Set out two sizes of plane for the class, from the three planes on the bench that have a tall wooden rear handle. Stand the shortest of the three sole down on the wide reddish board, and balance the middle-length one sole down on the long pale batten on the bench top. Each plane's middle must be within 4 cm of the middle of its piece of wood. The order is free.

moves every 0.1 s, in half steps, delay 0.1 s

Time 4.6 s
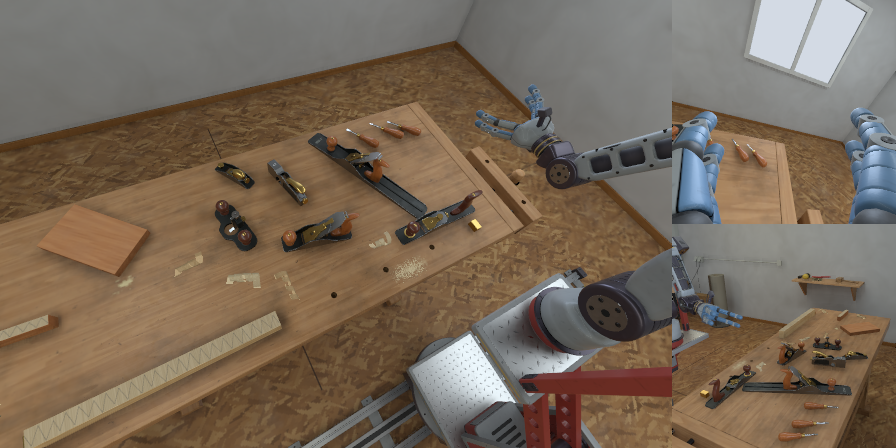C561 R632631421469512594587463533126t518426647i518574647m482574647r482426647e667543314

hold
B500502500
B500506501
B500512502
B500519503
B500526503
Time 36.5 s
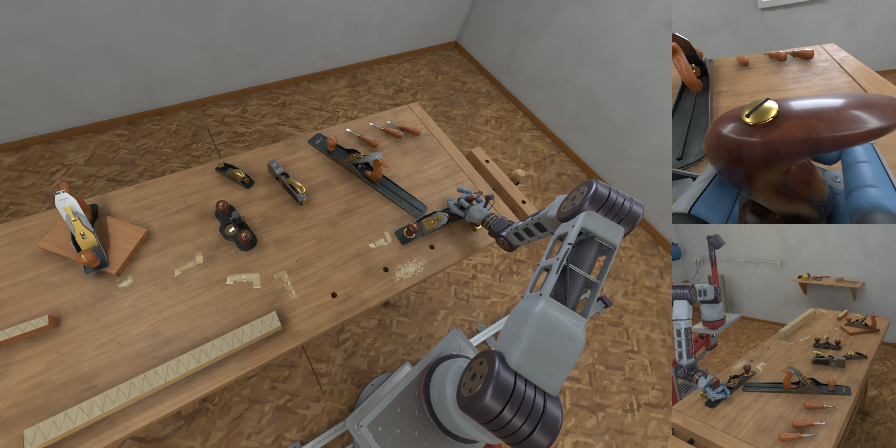C561 R641728411453531582588510546000t518528597i518519647m482488615r482485647e650620331

R499466498491500517500
R500454496486500517500
R501452497487500514500
R502452499
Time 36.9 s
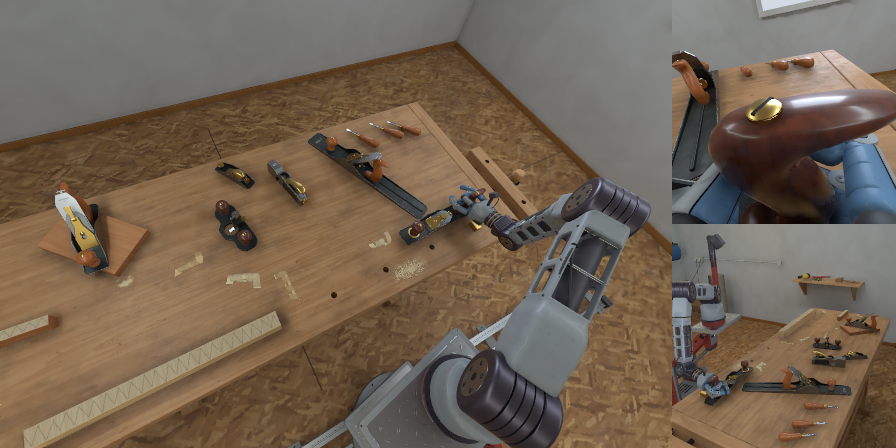C561 R641722411452528583587515546000t518529596i518521647m482491614r482485647e650617330

R499464498
R499470498
R499476498
hold
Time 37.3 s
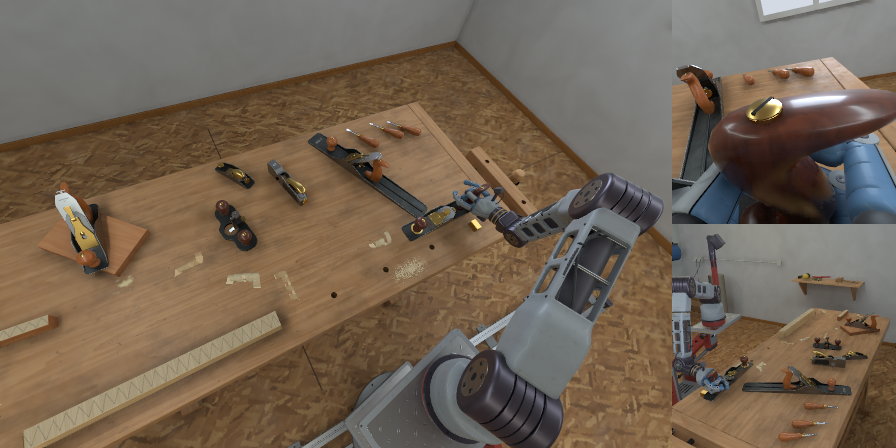C561 R641716411451528583587515546000t518530595i518522647m482491614r482485647e649611328

hold
hold
R501492497483500511500
R501492497482500512500
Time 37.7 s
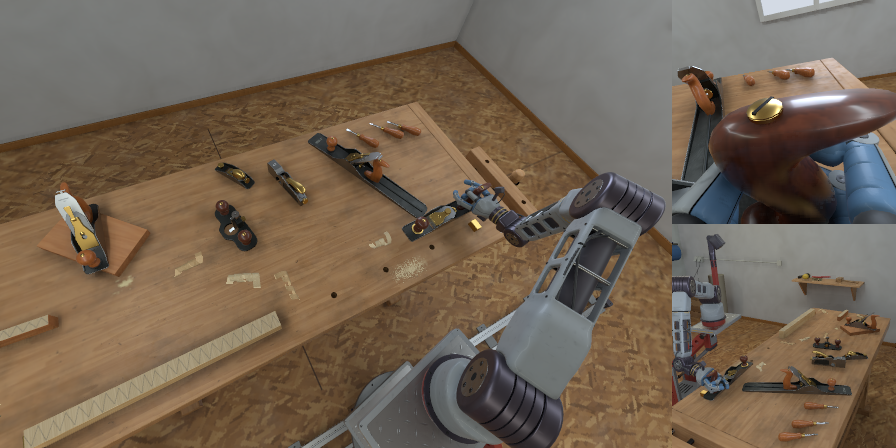C561 R641715411451528583587515546000t518529596i518521647m482491614r482485647e649611328

R498484497482500512500
R495472496483500511500
R488456495
R477448495485500510500
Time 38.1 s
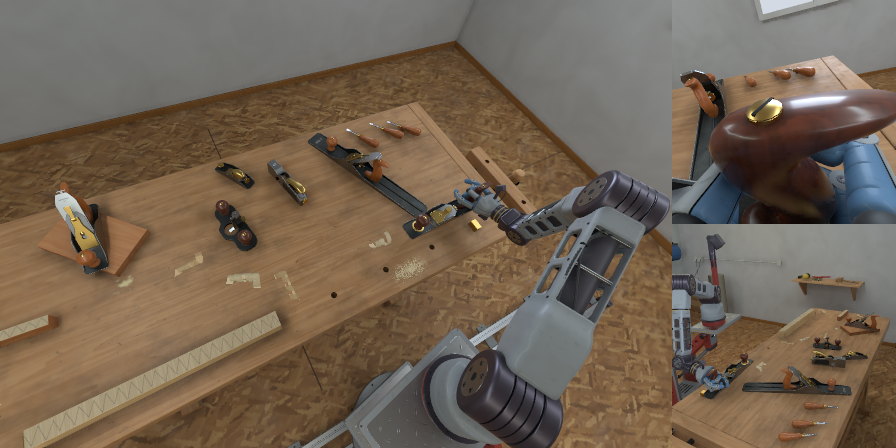C561 R640713411451529582587519545000t518529595i518521647m482492614r482485647e649608328

R459444493
R440446490
R421452485
R403460481
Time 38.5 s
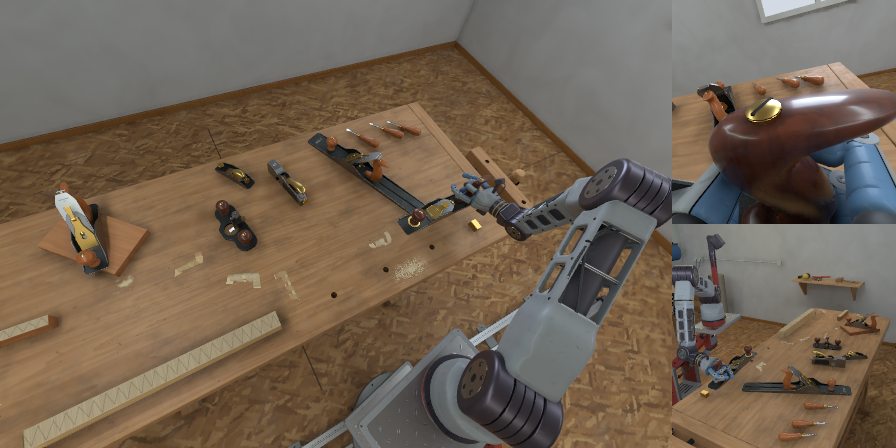C561 R631703410451529582587519545000t518530595i518522647m482492614r482485647e643599326

R392468475
R387474473489500509500
R383482471
R382488469
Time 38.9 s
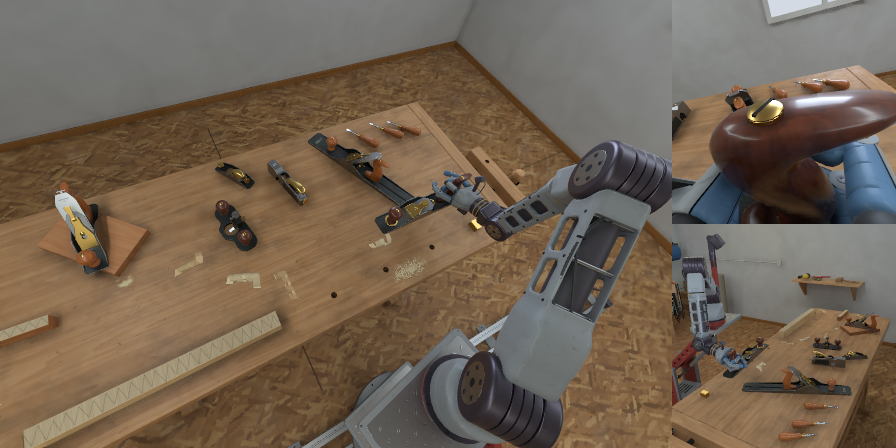C561 R610698406452529582587519545000t518529596i518521647m482492614r482485647e630590328

R383492466
R387494465489500509500
R386494463
R386494460
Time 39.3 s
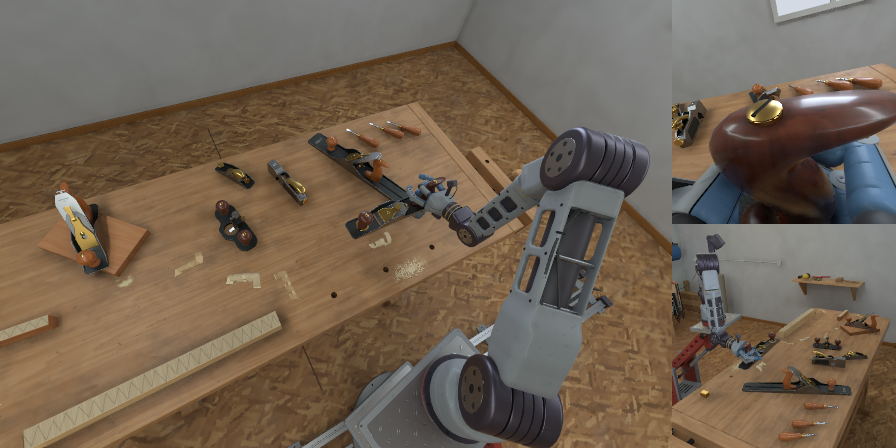C561 R587698400452529583588518544000t518529595i518522647m482492614r482485647e615586331

R384494457
R388494455
R389494452489500509500
R390494449
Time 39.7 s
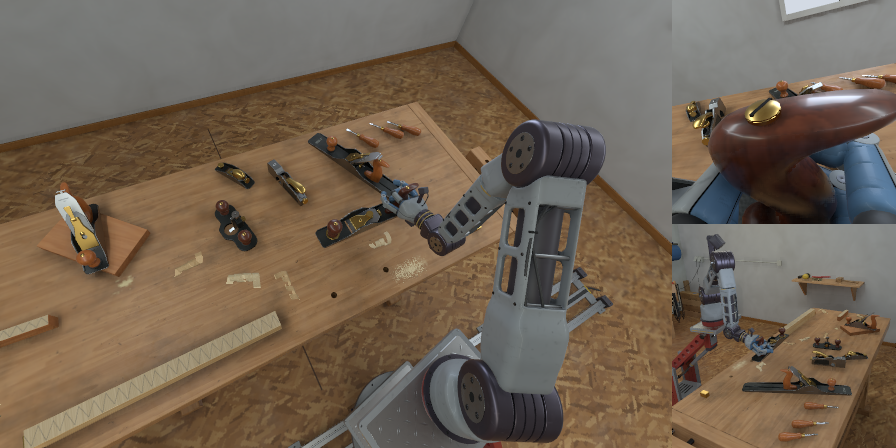C561 R567698393452529583588518545000t518530595i518522647m482492614r482485647e596585333

R389494447
R392492445
R394494445489500509500
R395494442
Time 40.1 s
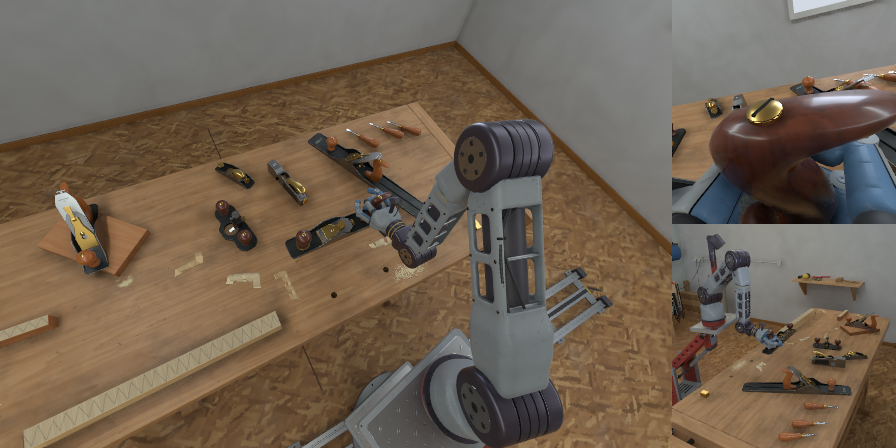C561 R542698382452529583588517544000t518529595i518521647m482492614r482485647e574585331

R395494439
R398492435
R399494433
R400494432488502507500
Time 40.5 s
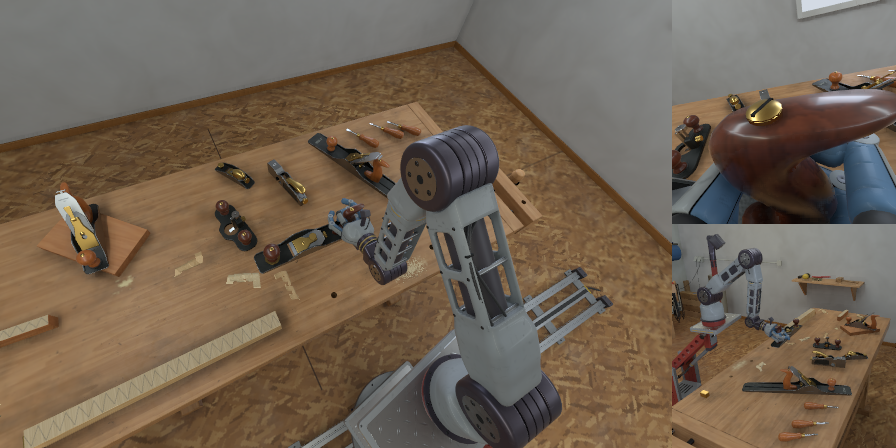C561 R521698370453529583588516545000t518529595i518522647m482492614r482485647e551585323

R402494431
R403492428
R404492425
R407494423
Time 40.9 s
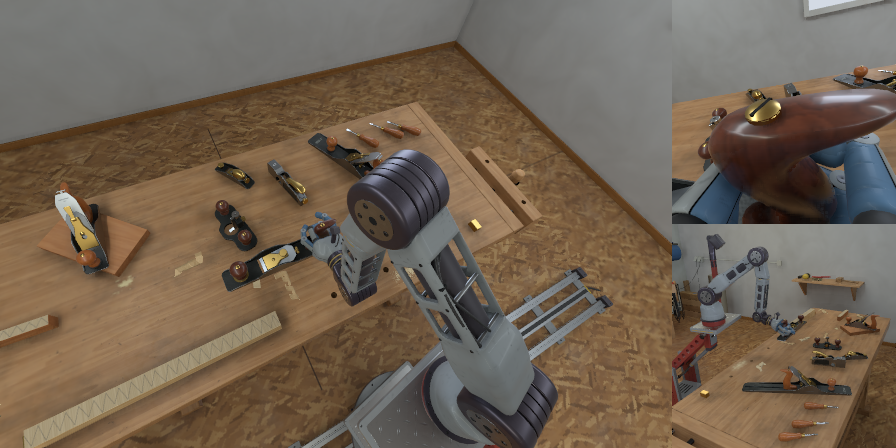C561 R504698358454529584589515544000t518529595i518522647m482492614r482485647e531585307

R408492421489500509500
R410494420
R411492417
R413492418
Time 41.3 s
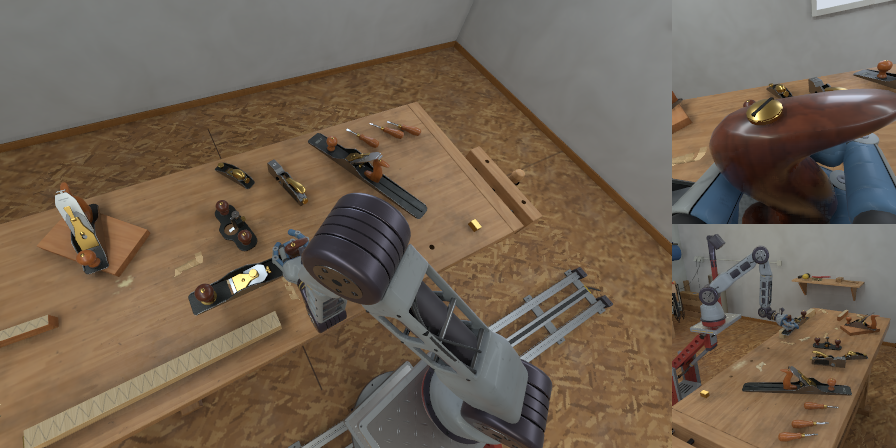C561 R483698341454529584589514544000t518529595i518521647m482492614r482485647e516585289

R416492414
R418492413
R418492410488502507500
R420492409
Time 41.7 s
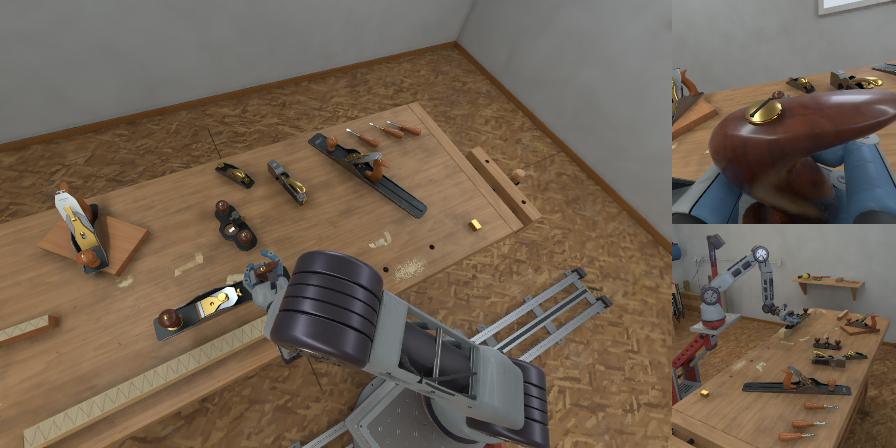C561 R466698324454529584589514544000t518529595i518522647m482492614r482485647e508586270

R421494407
R424494407
R428496407
R433500412
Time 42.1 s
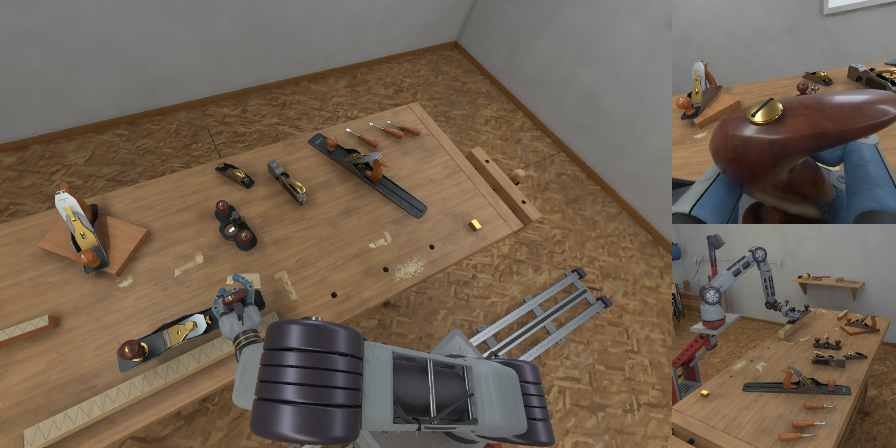C561 R450699306455529585590513543000t518529595i518521647m482492614r482485647e503588253

R441504418489500509500
R448506426
R458510436
R466512450
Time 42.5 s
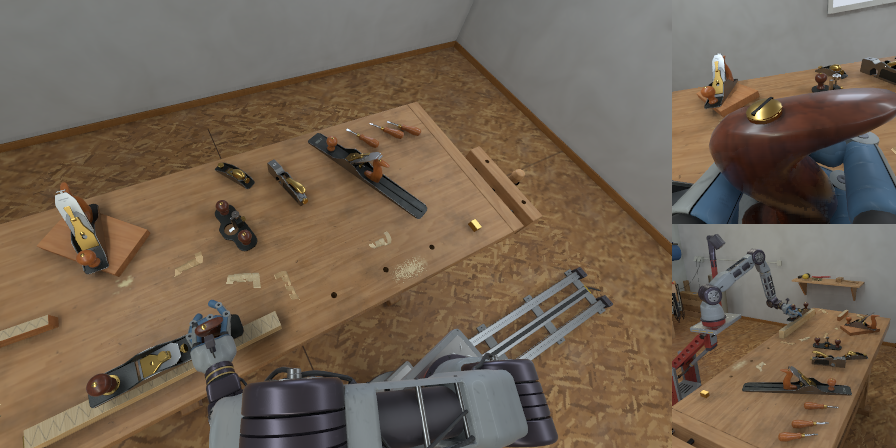C561 R439701290456528585590512542000t518529595i518521647m482492614r482485647e500594240

R478516464
R485516476
R493510488
R497502495
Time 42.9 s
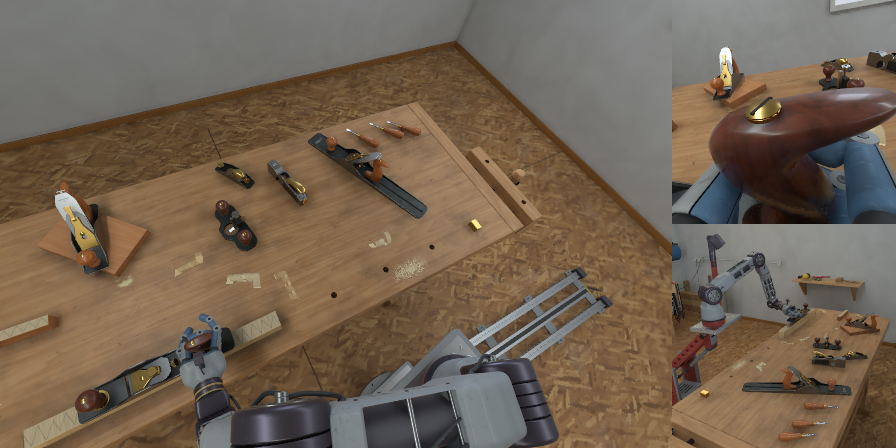C561 R434706284456528585590512542000t518529595i518522647m482492614r482485647e497599234

hold
hold
hold
hold
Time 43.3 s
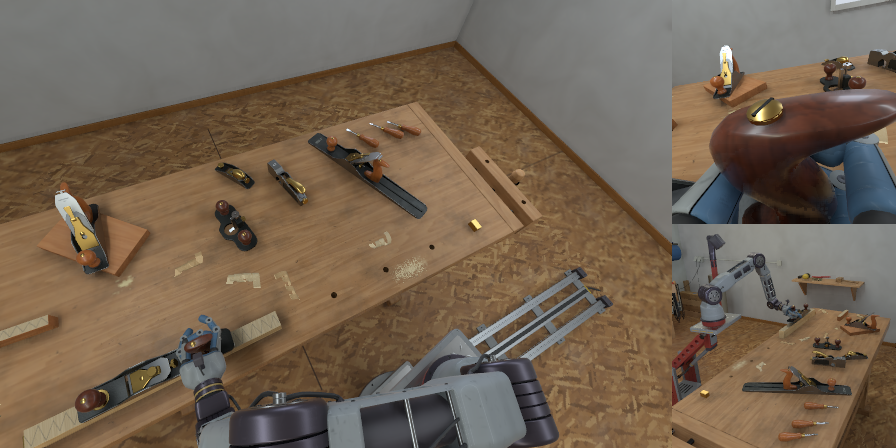C561 R434706284456528585590512543000t518529595i518521647m482492614r482485647e497600234

hold
R499490498
hold
R498490497
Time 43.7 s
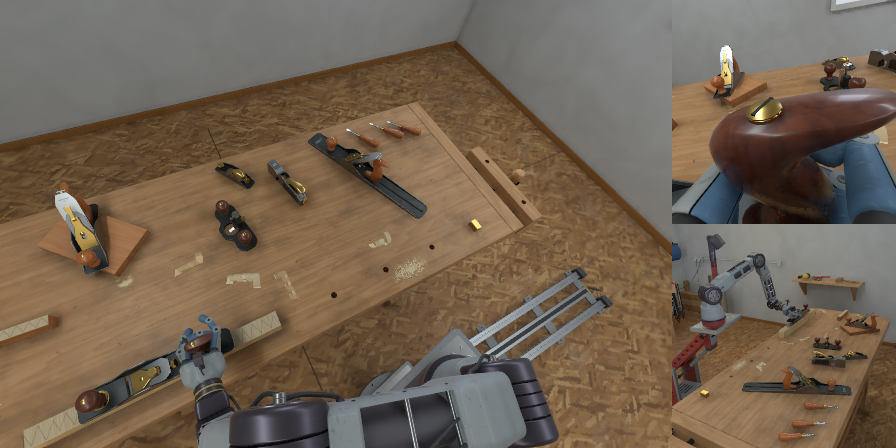C561 R434706284456528585590512543000t518529595i518522647m482492614r482485647e497600234

hold
hold
hold
R504498500
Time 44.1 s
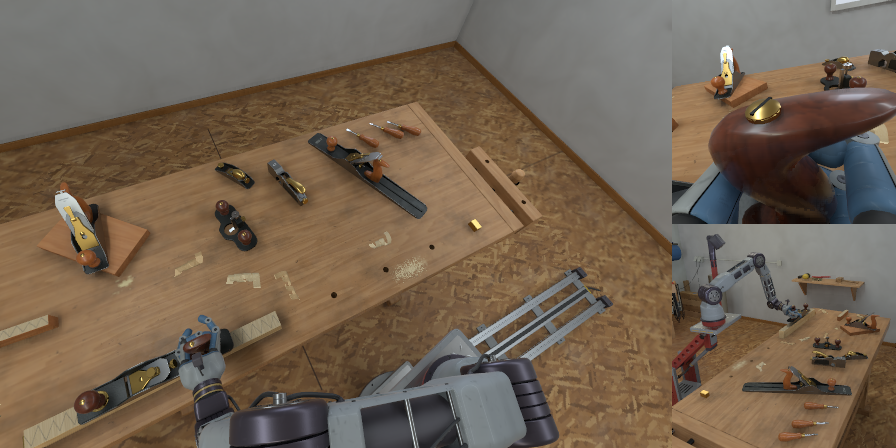C561 R434706283456528585590512543000t518530594i518522647m482492614r482485647e497600234

R506504499
R507510501485500510500
R504512500
R504512500
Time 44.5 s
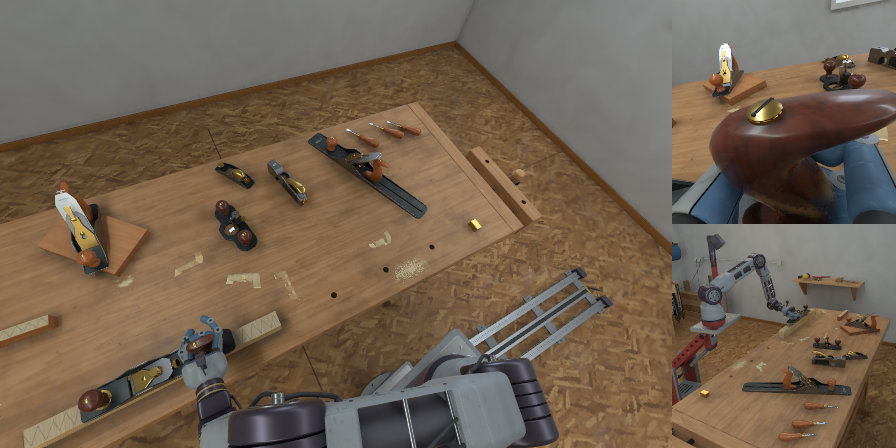C561 R435709284455528585590513543000t518529595i518521647m482492614r482485647e496601234

R502514499
R501512497
R499508498
R501502497
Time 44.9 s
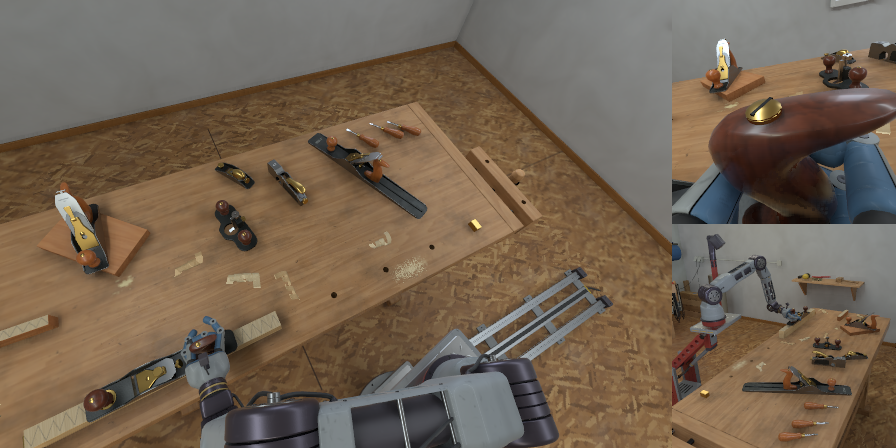C561 R435712284455528585590513543000t518529595i518522647m482492614r482485647e495605234

hold
hold
hold
R502498499490500510500t500498510i500511500m500501505r500490500
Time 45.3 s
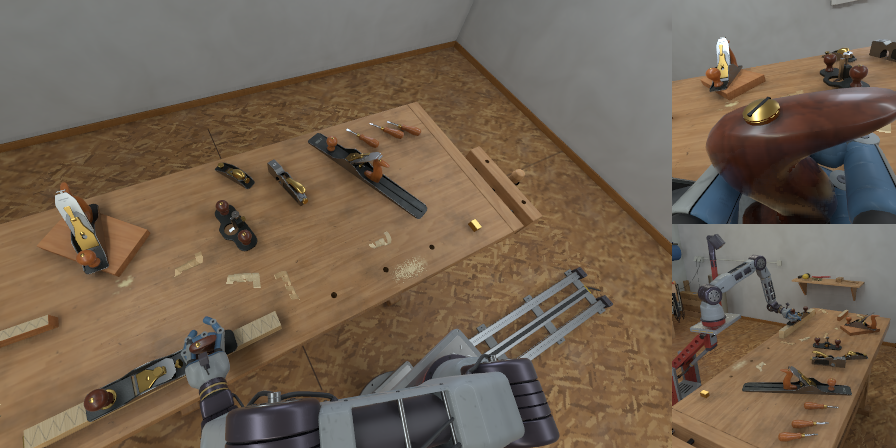C561 R435713284455529584589513543000t518529595i518522647m482492614r482485647e495605234

Rt500489524i500516502m500510509r500488501
R502498499t500487527i500518502m500510509r500486502
Rt500486519i500518501m500511509r500485502
Rt500482517i500516499m500512508r500486500
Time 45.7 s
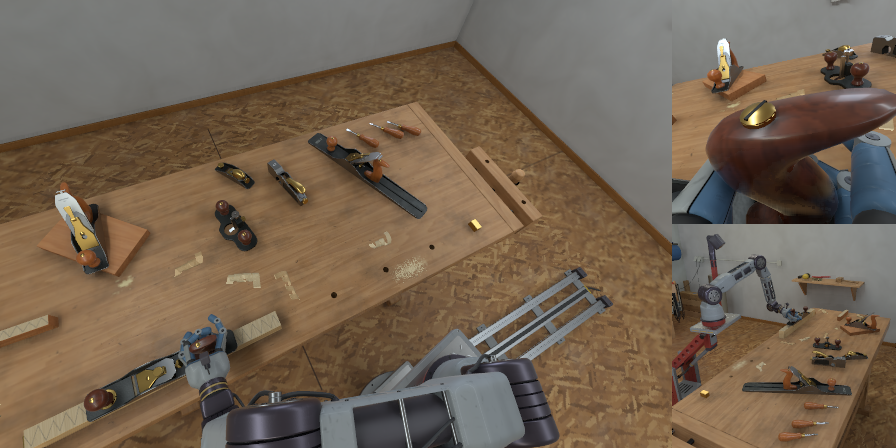C561 R435712283455530584589516543000t518521616i518535649m482500622r482475648e495604234

R499508503510500494500t500474521i500514498m500513507r500487499
Rt500473520i500512498m500513507r500488499
Rt500470515m500514506r500488499
Rt500475507m500514505r500491499
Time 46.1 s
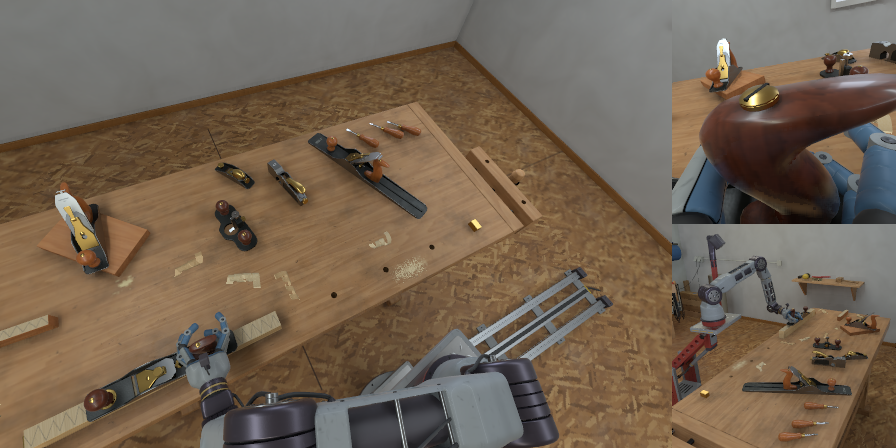C561 R435713284455527585589513543047t518490643i518553647m482515632r482458648e494606234

Rt500476504m500515505
Rt500474501m500512504
Rt500474499m500508504
Rm500506503
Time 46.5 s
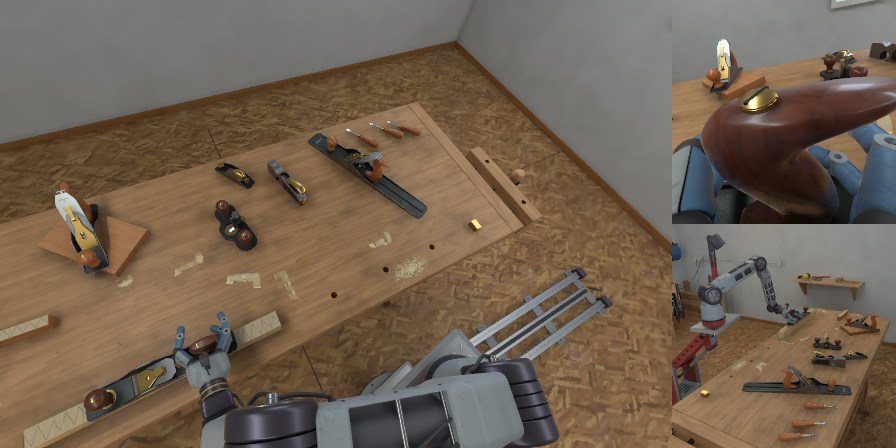C561 R435713284455528585589513543081t518458649i518556647m482531638r482451647e494606234

Rm500505503
Rm500505503
R502500499m500505503
Rm500505503
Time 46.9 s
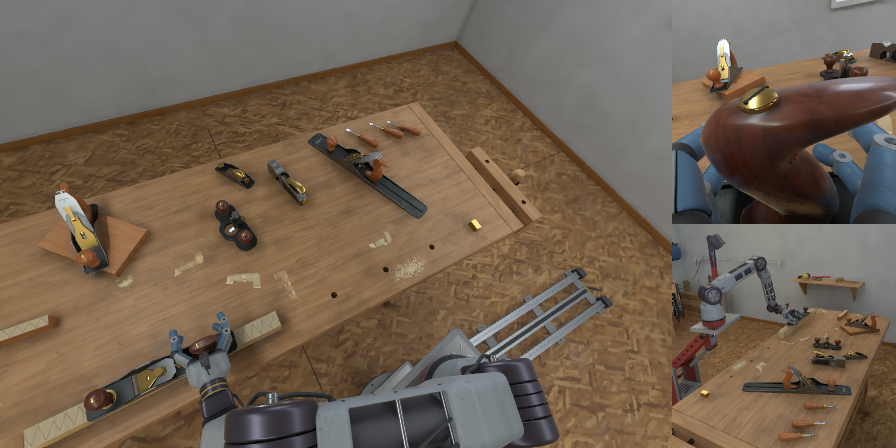C561 R435713284455528585589513543095t518445647i518556647m482538642r482451647e494606234

Rm500505502
Rm500506502
Rm500506502
Rm500506502
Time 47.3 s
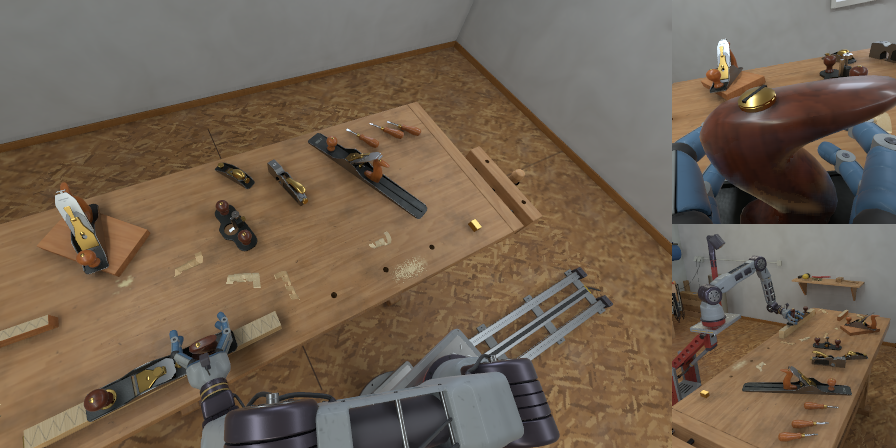C561 R435713284455528585589513543095t518445647i518556647m482543645r482451647e494606234

R503498496499500498500
R507494492497498495500
R515488485498498492500
R522482478499498489500
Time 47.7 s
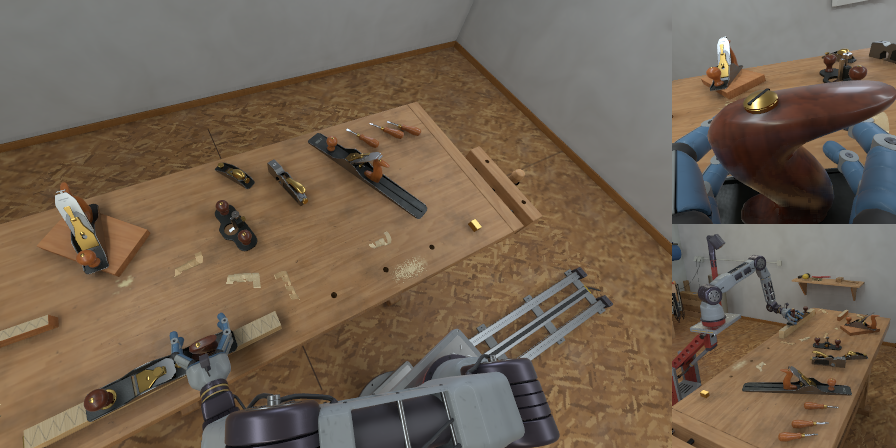C561 R436713283455529584589512544095t518445647i518556647m482549647r482451647e495605233

R526474472497496486500
R530464467496496484500
R528450468496496484500
R524436473494496485500
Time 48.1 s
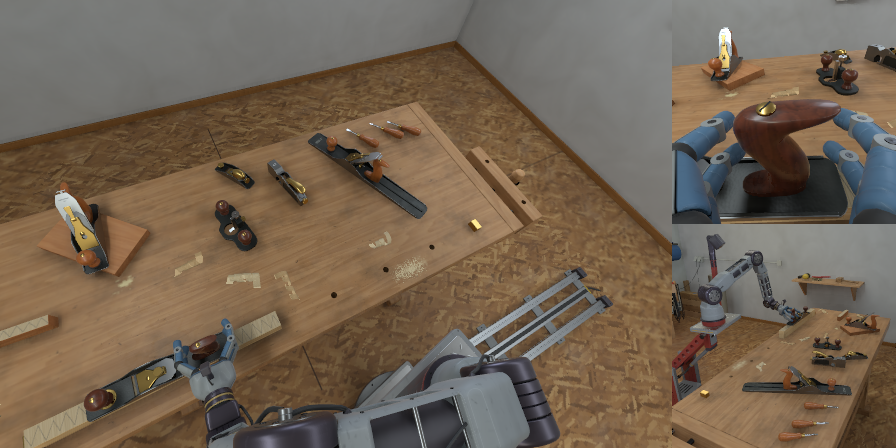C561 R441707277456535583589504546095t518445647i518556647m482549647r482451647e499597231

R516422484490498487500
R509414491488500491500
R506412494487500493500
R503412498487500493500
